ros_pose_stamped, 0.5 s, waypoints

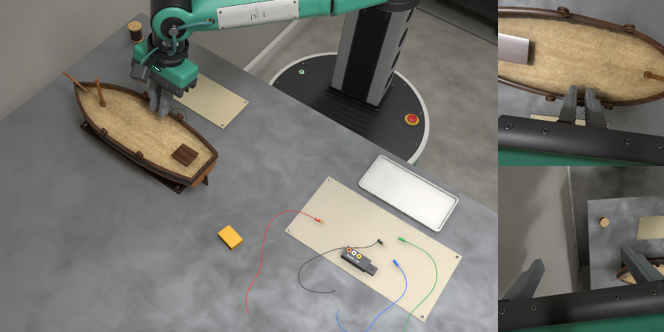R 525 -453 1158, 0 0 -100, 0 100 0, 110. L 740 -161 945, 20 -10 -97, -9 -99 9, 12. Camera 1273 316 1778, -50 -26 -83, -50 86 3
right_pose: {position: {x: 0.5253, y: -0.4533, z: 1.1582}, orientation: {x: 0.000, y: -1.000, z: 0.000, w: 0.001}}
right_gripper: {position: 0.1100}
left_pose: {position: {x: 0.7401, y: -0.1608, z: 0.9450}, orientation: {x: 0.993, y: -0.042, z: 0.102, w: 0.048}}
left_gripper: {position: 0.0120}

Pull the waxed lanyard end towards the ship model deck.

right_pose: {position: {x: 0.5252, y: -0.4534, z: 1.1582}, orientation: {x: 0.000, y: -1.000, z: 0.000, w: 0.000}}
left_pose: {position: {x: 0.7400, y: -0.1605, z: 0.9452}, orientation: {x: 0.993, y: -0.042, z: 0.103, w: 0.048}}
left_gripper: {position: 0.0049}
